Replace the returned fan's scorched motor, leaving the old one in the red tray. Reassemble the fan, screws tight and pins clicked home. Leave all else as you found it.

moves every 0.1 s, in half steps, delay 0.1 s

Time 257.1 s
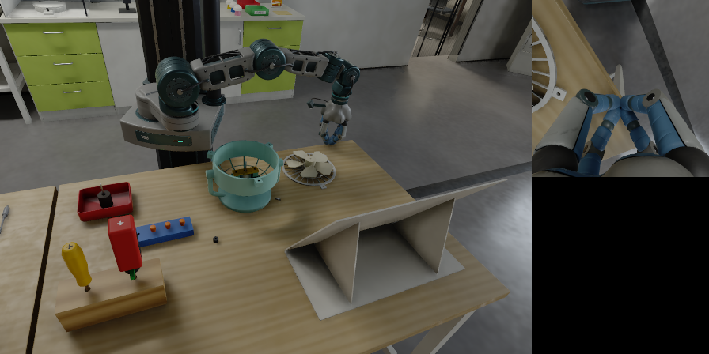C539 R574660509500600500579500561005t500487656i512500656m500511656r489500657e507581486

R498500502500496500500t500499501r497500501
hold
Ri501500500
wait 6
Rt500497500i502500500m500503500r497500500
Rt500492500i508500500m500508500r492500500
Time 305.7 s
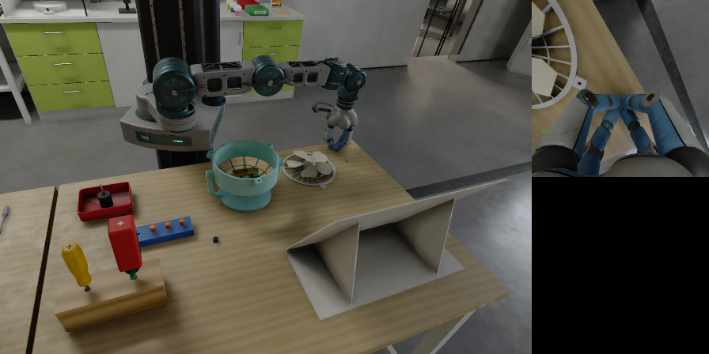C539 R577660500500600500582499558008t500487657i514500657m500513657r487500658e507592481

R491500524
R491498524
R492498524
R495500515
hold
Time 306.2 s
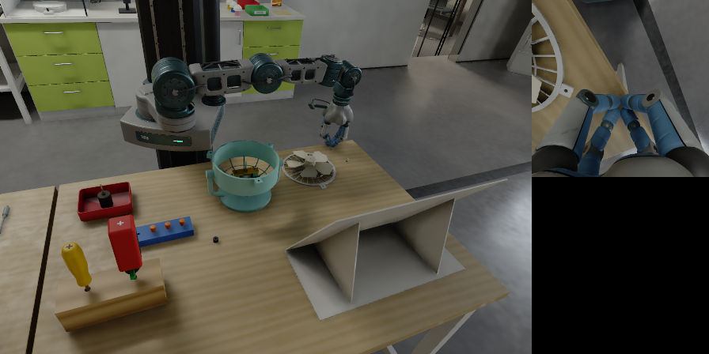C539 R575660507500600500581500559008t500487657i514500657m500513657r487500658e506591484

hold
hold
R500482500
R502464498
R504454489
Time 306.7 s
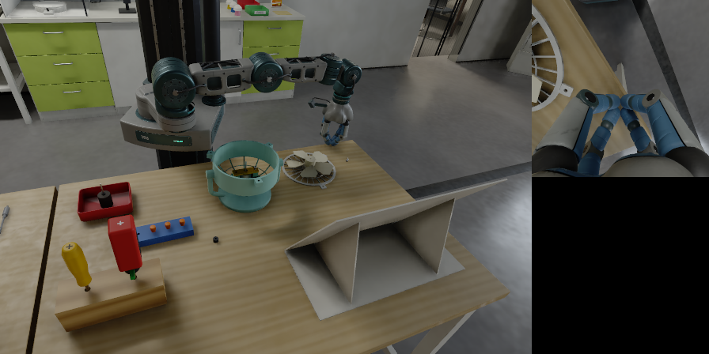C539 R575658507500600500581499559008t500487657i514500657m500513657r487500658e506591484

R508454476t500494500i506500500m500506500r494500499
R513452463t500489500i511500500m500511500r489500499
R515452454r490500500e511458482
R515460460e509450486
R511468471
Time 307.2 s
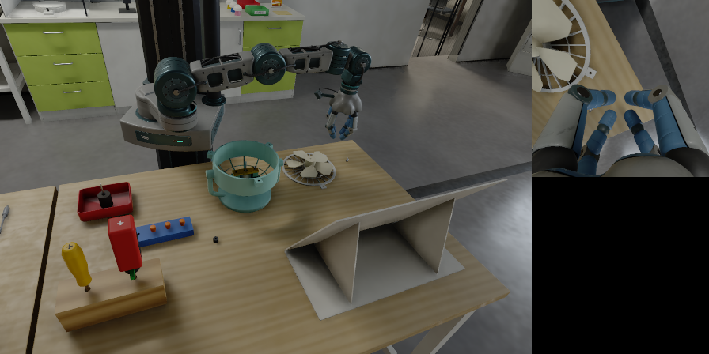C539 R578645498500600500581500559027t500476657i523500657m500523657r477500657e507583481

R507482484
Rr499500500
hold
R498500502
R498500500
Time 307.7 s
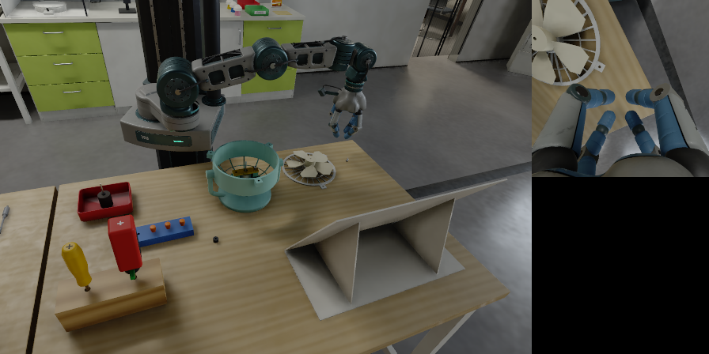C539 R579642496500600500581500559030t500476657i524500657m500524657r475500658e508579480

R500498490500510500500
R500496480500520500500
R500494467500530500500
R501494461500536500500
R500492457500538500500
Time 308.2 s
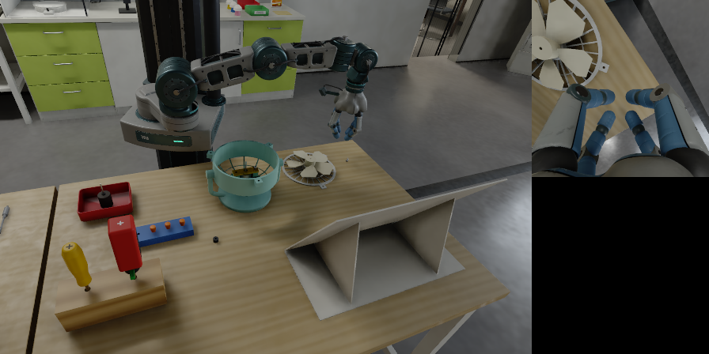C539 R579641491500600500590500545030t500476657i524500657m500524657r475500658e508578478

R500492457500538500500e498482480
R500492457500540500500e498482480
R501494461500540500500
R500492459500538500500
R500492457500538500500
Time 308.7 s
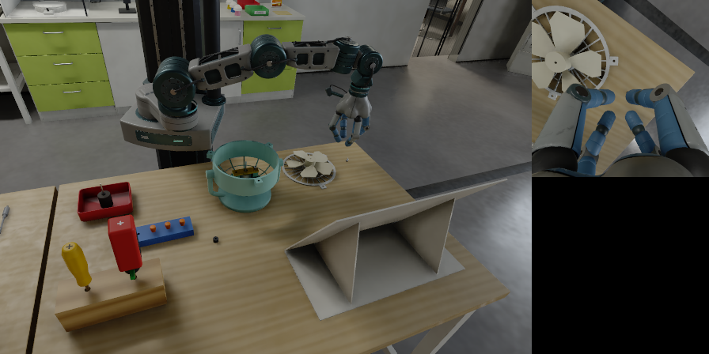C539 R579640480500600500600500510030t500476657i524500657m500524657r475500658e507575472

R497494456500538500500
R495494456500538500500
R491494457500538500500
R489494455500538500500
R487496456500540500500
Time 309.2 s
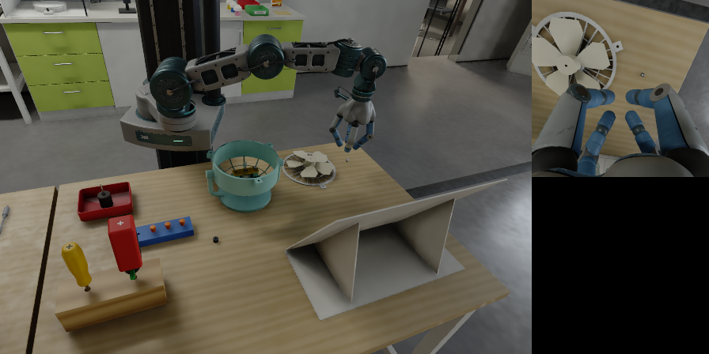C539 R578638468500600500597500474030t500476657i524500657m500524657r475500658e506573467

R486496458500540500500
R484498460500538500500e483502477
R480498459500538500500
R477500458500538500500
R475498456500538500500
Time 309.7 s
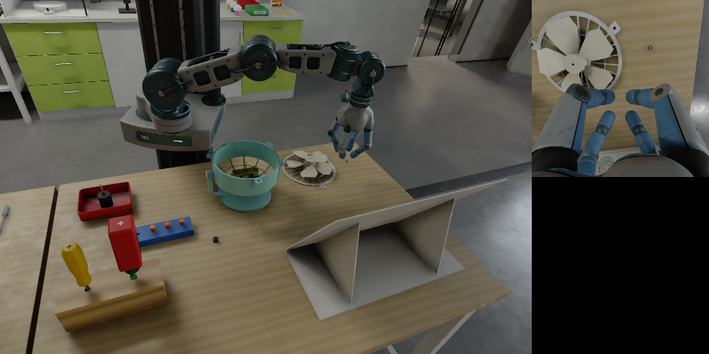C539 R574637457500600500581500441030t500476657i524500657m500524657r475500658e502572460

R473500458500538500500
R473498456500540500500
R473500456500540500500
R475500454500538500500
R473500456500538500500
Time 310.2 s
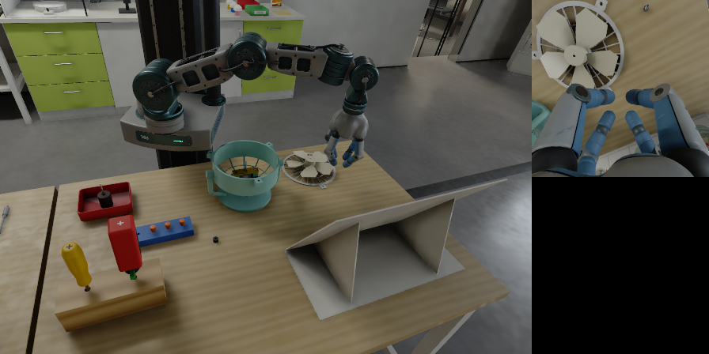C539 R567637445500600500555499416030t500476657i524500657m500524657r475500658e495569454

R473498456500538500500
R473500456500538502500
R475500454500538500500
R475500456500538500500
R473498458500536500500
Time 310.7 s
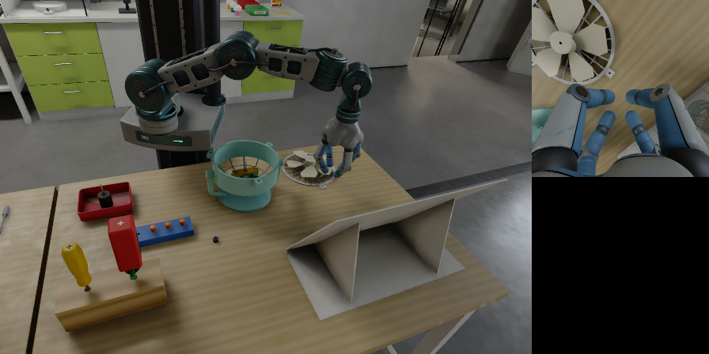C539 R560637433500600500522500402030t500476657i524500657m500524657r475500658e490567448

R479500465500530500500
R485500476500522500500
hold
R497498496
R500500500500500500500
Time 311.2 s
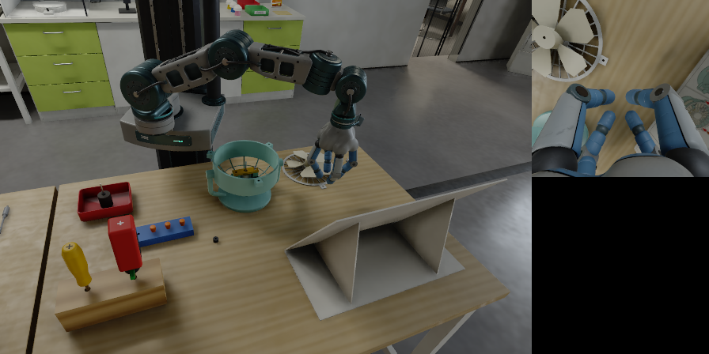C539 R556637427500600500502500400030t500476657i524500657m500524657r475500658e486566444

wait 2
R509500513500492500500
R515500526500482500500e513510512
R523502536500472500500e520512517
R527502542500466500500e524510520
R530500547500464500500e525506524
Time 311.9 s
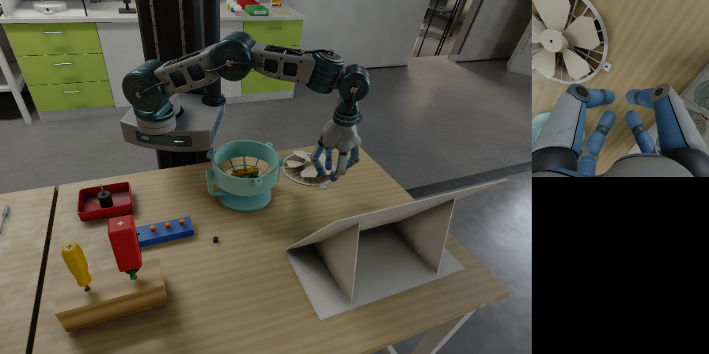C539 R559638431500600500514500401030t500476657i524500657m500524657r475500658e488567446

R530502549500464500500e523512524
R530502549500462500500e527512525
R530502547500462500500
R532502547500464500500
R530502547500464500500
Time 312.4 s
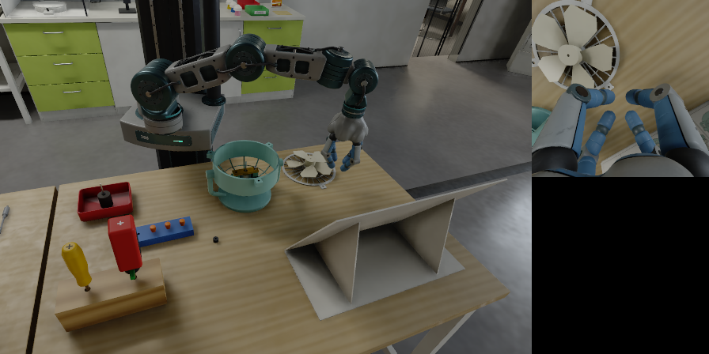C539 R567638444500600500547500412030t500476657i524500657m500524657r475500658e495570453

R530502547500464500500
R527502546500464500500
R525504542500464500500
R523506542500464498500
R524512550500464498500
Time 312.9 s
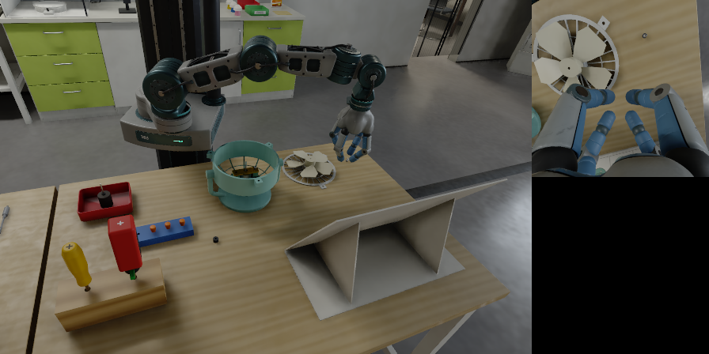C539 R575639456500600500573500432030t500476657i524500657m500524657r475500658e503572460

R528516562500464500500
R529520566500464500500e532522539
R527522564500464500500e526526538
R522522559500464498500
R519524555500466498500
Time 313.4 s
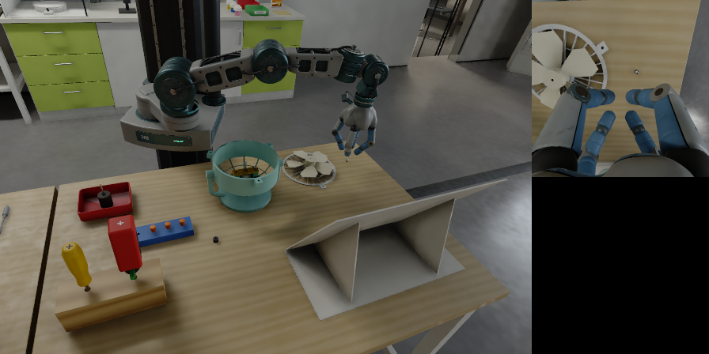C539 R582643471500600500592500460030t500476657i524500657m500524657r475500658e510577469

R515520546500472500500
R510514531500480500500
R505506515
R501500504
hold
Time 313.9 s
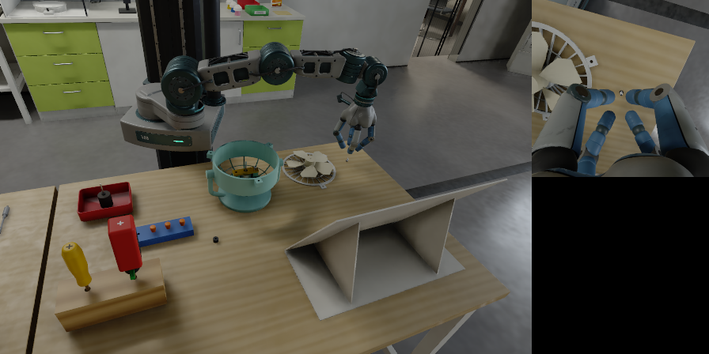C539 R585648482500600500598500481030t500476657i524500657m500524657r475500658e513580475

hold
R506520499
R511540496
R513546495
R512538498
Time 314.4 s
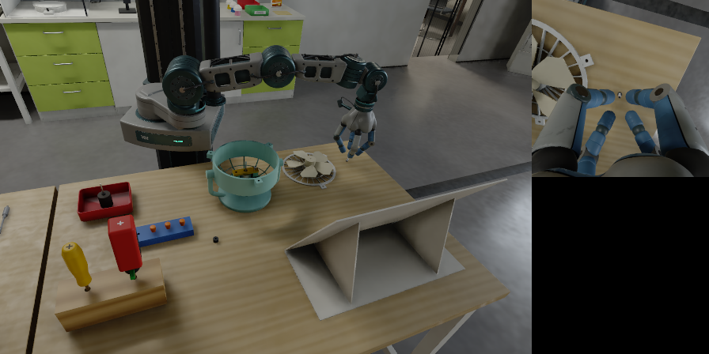C539 R587653481500600500598500481030t500476657i524500657m500524657r475500658e515582475

R506532499
R502526500
R500514500
hold
R502500500
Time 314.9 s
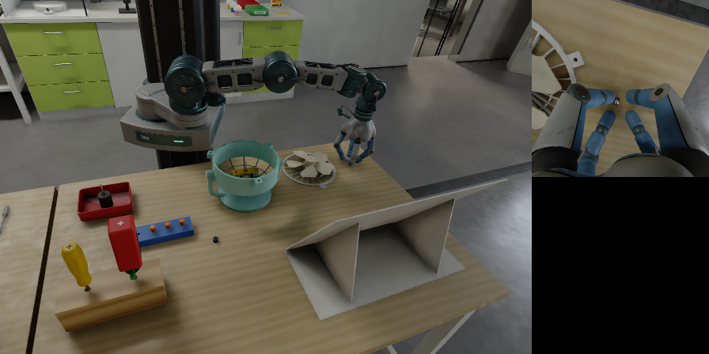C539 R588660481500600500598500481030t500476657i524500657m500524657r475500658e516586476

R506498499
R508496498
R506496499
R506496499
R506494499
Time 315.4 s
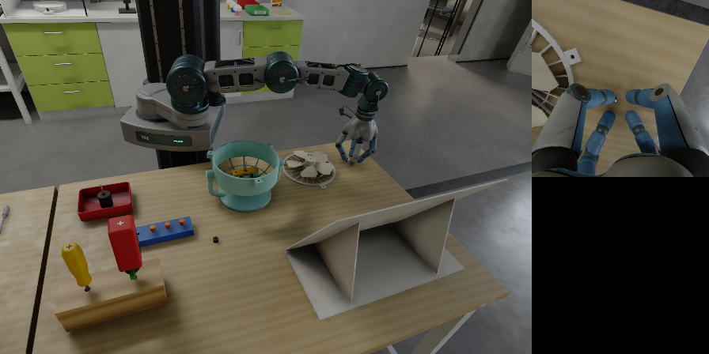C539 R590659481500600500598500481030t500476657i524500657m500524657r475500658e518587476

R508494500
R507494496
R508496498
R510498498
R510498498
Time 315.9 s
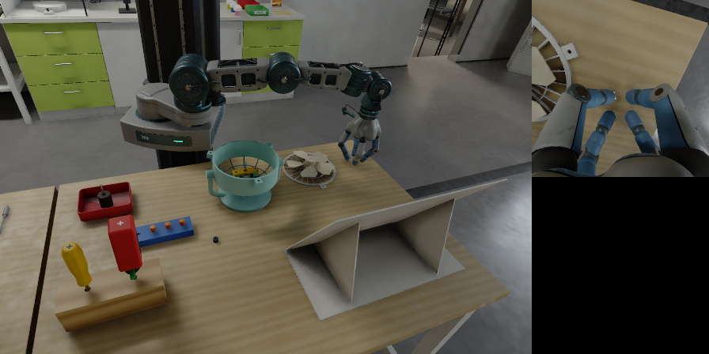C539 R592658480500600500598500481030t500476657i524500657m500524657r475500658e519587477

R508498498500498500500
R498490500500492500500
R486484503500484500500
R478476504500474500500e482484489
R476474505500468500500e477488488
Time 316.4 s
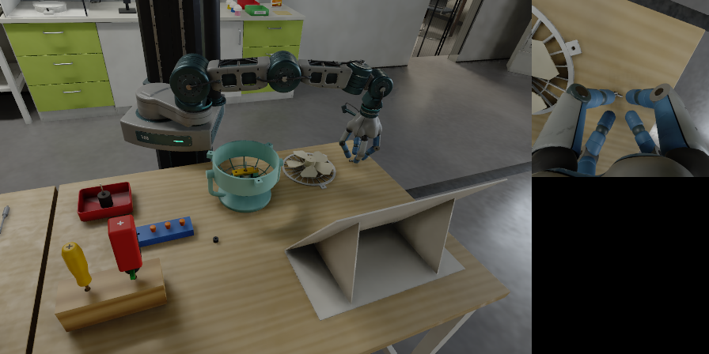C539 R591655480500600500599500489030t500476657i524500657m500524657r475500658e520586478

R483478505500464500500
R490486502500464500500
R494492501500464502500
R494494501500466502500
R494492501500466500500
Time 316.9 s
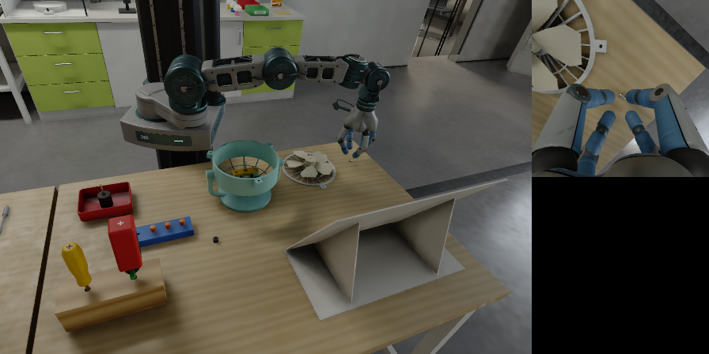C539 R588651481500600500598500522030t500476657i524500657m500524657r475500658e516584476

R496492501500464500500
R498492500500466500500
R498494500500468500500
R496496501500474500500
R496496501500482500500
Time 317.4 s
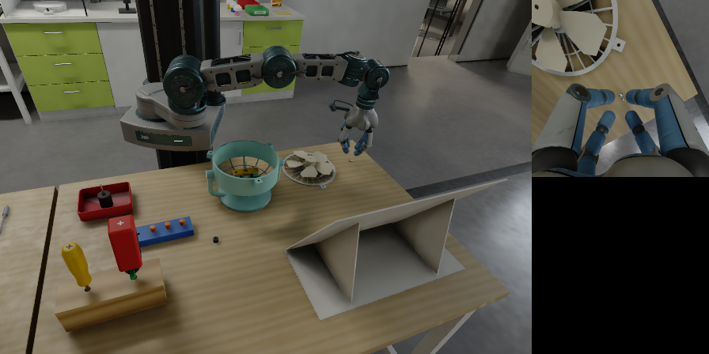C539 R587649481500600500586500551030t500476657i524500657m500524657r475500658e515583476

R498498500500490500500
hold
hold
R500500500
R500502500t500505500i495500500m500495500r505500500
R504508501500492500500
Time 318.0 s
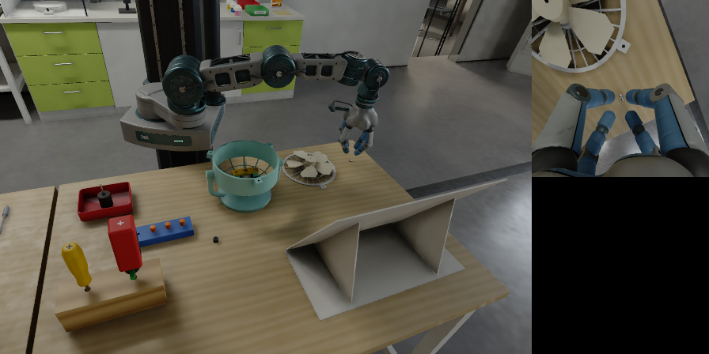C539 R587649481500600500583500556029t500476657i524500657m500524657r475500658e515582475

R506516501500482500500t500505500i495500500m500495500r505500500
R509522502500472500500t500503499i496500498m500495498r505500498
R508526500500470500500t500507497i489500495m500489495r512500495
R506530501500478500500t500501500i499500500m500500501r501500500
R502532502500488498500t500498501i502500502m500503502
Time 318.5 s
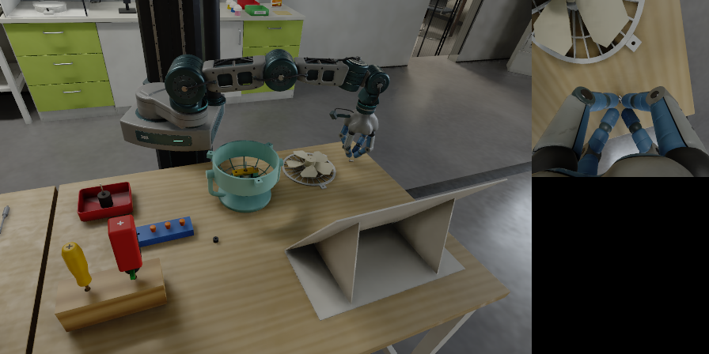C539 R588655481499600500570500571010t500485656i514500655m500514655r486500655e517585476

R500528500t500497502
R500524498
R500514500
hold
hold
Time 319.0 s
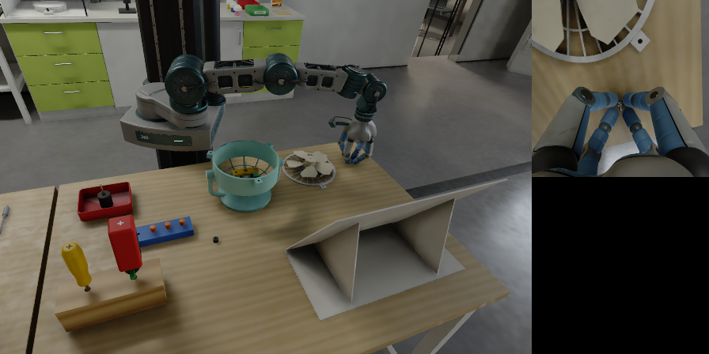C539 R589660482500600500568500573017t500482658i518500657m500518658r482500657e517588476

Rt500505500i495500500m500495500r504500500
hold
Rt500504498i494500497m500494497r505500498
Rt500512494i482500490m500482490r518500491
Rt500516490i475500484m500475484r525500484
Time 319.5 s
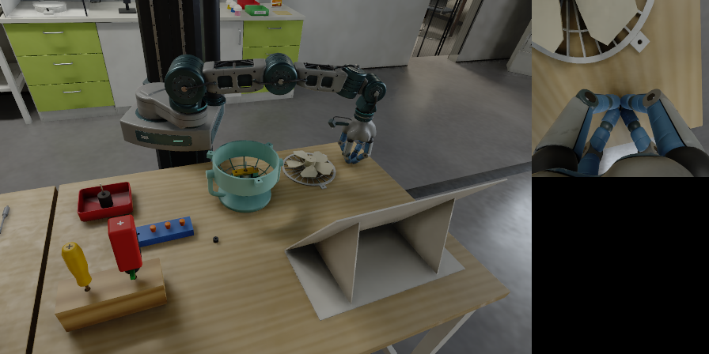C539 R589660482500600500568500573006t500487656i512500656m500513656r487500656e517588476

Rt500511494i483500490m500483490r517500490
Rt500506497i490500494m500489494r510500494
hold
Rt500495503i507500504m500507504r494500504
Rt500499500i501500501m500500501r501500500
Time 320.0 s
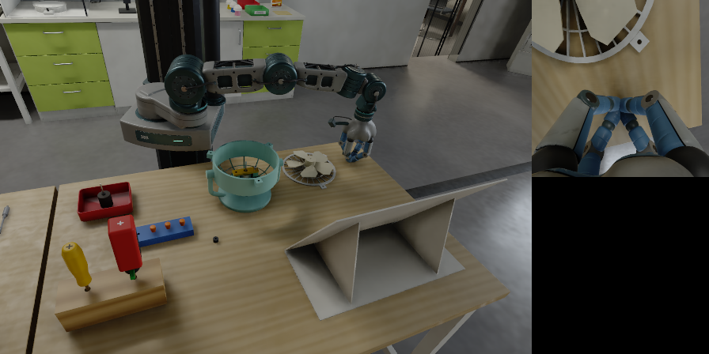C539 R589660482501600500568500573000t500490655i508500654m500508654r492500654e517588476

Rt500501499i498500499m500498499
Rt500500501i502500502m500503502r496500502
Rm500505503r495500503
Rm500505503
Rm500504502r499500501
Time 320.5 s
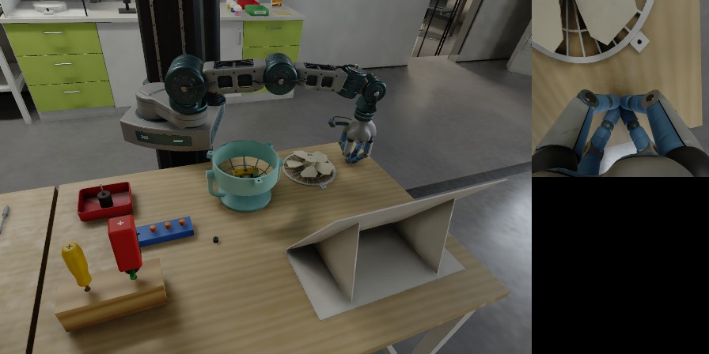C539 R589660482500600500568500573007t500487658i513500657m500513657r487500657e517588476

Rm500502501
hold
R499502504
R499502506
Rm500501500
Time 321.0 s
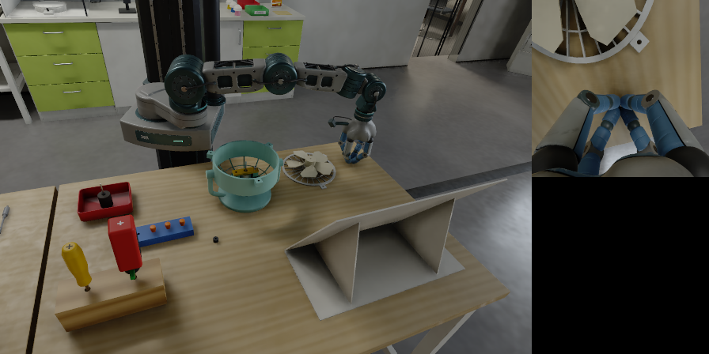C539 R589660482500600500568500573007t500487658i513500658m500513658r487500658e517588476

R499502504t500500499r500500499
hold
hold
Ri501500500
R500500500
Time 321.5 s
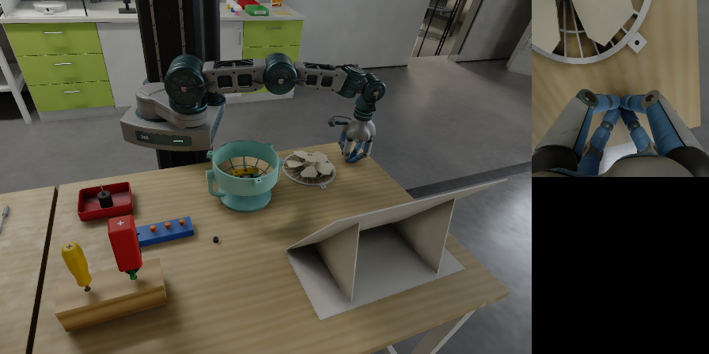C539 R588660482500600500568500573008t500487657i512500657m500513657r487500657e517588477

R498500502
R497500507i501500500
R496498511
R494498513500502500500
R491500516500504500500
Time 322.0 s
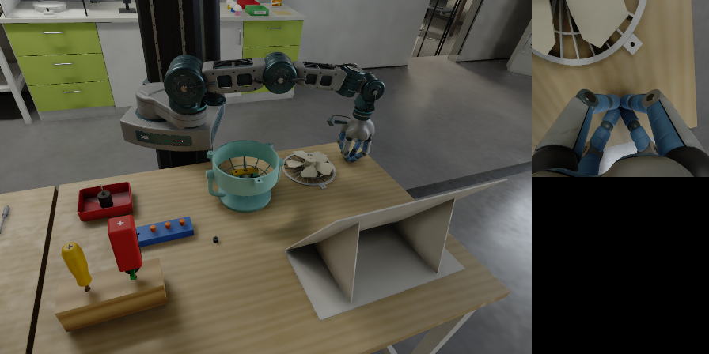C539 R588660484500600500568500573008t500487657i513500657m500514658r487500657e516587477

R489500518500504500500t500500501m500499500r500500501
R487500519500506500500
R487500519500506500500
R488500521500504500500
R490500520500504500500
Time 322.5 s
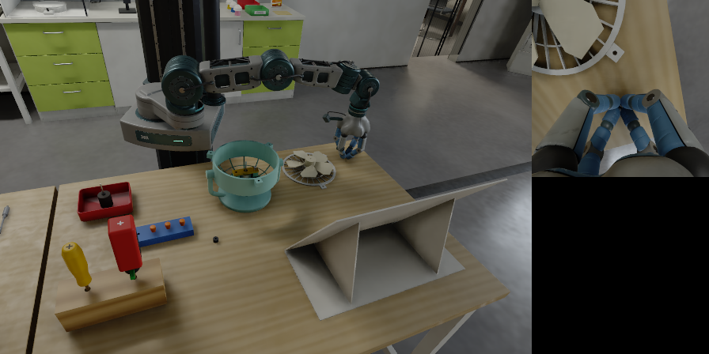C539 R585660489501600500571500570007t500487658i514500657m500513658r486500658e514586479

R490500520500506500500
R488500521
R488500521500504502500t500500499
R487500519500506502500
R490500520500506500500
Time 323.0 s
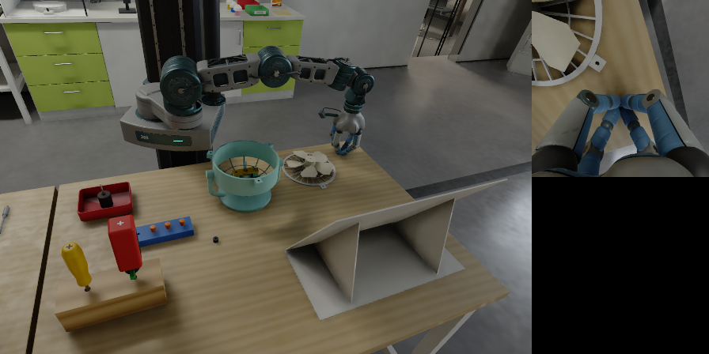C539 R582660494500600500574500567007t500487657i514500657m500513658r486500658e512584481

R490500520
R488500521502504500500t500500501
R487500519502506500500
R487500519500506502500
R488500521500504502500r501500499
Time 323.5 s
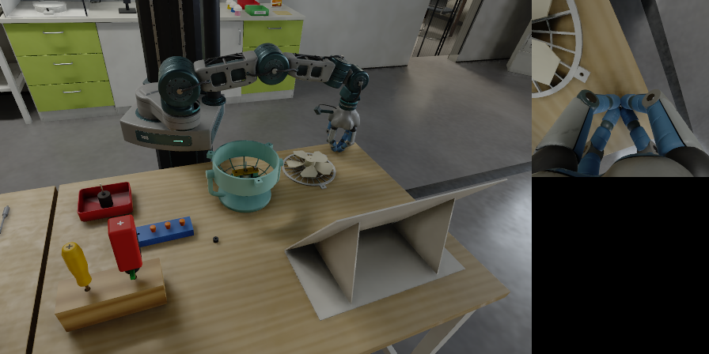C539 R579660500500600500578500563007t500487658i514500657m500513658r486500658e510583482

R490500520500504500500
R489500518500506500500e493504507
R489500516
R493500514
R493500514
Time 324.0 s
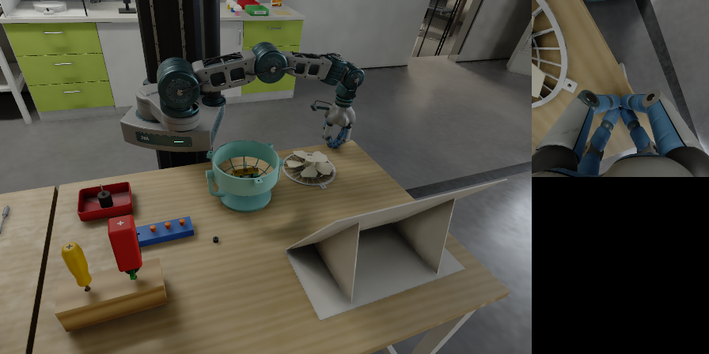C539 R576660505500600500580500560007t500487658i514500657m500513658r487500657e508583484

R494500513
R494500509
R497500505
hold
hold
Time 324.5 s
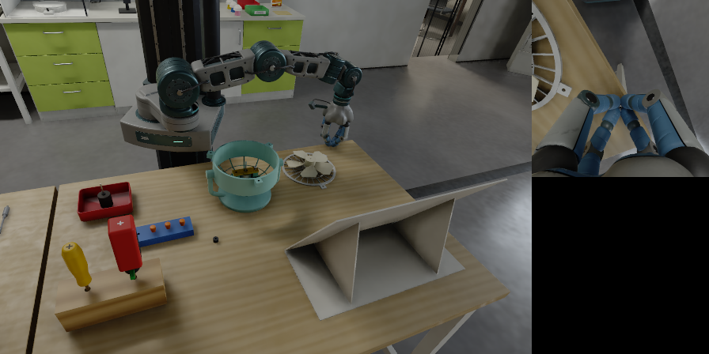C539 R575660507500600500580500560007t500487658i514500657m500513658r487500657e507583486

R499500504
R498500509
R496500511
R496500509t500500499
R497500507
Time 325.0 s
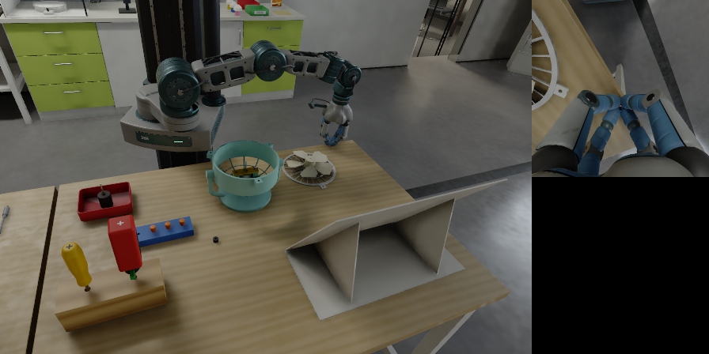C539 R575660509500600500580500560007t500487658i514500657m500513658r487500657e507582486

R497500505
R497500505
R499500504
hold
hold
